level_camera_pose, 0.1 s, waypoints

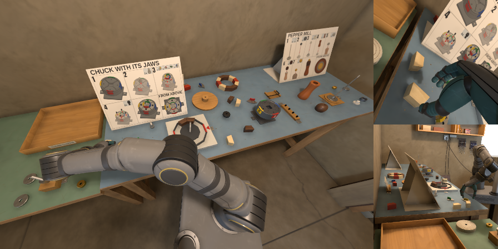R -327 521 221, 0 100 0, 13 0 99, 45, tips 12 10 105, 18 68 105, 3 68 106. Base. Camera 1430, 0 81 59, 100 0 0
R418630305500600500513500599045t500500500i500500500m500500500 B500500500

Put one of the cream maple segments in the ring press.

R417631304499600500514500599045t500499500
